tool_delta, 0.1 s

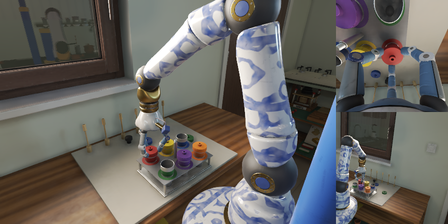R -61 413 594, -1 100 -1, -99 -1 -12, 43, tips 0 -29 146, 27 15 146, -26 14 146. Base. Camera 522, 0 42 91, 100 0 0

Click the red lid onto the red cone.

R500500511500500500485t500521491i473485486m527485486
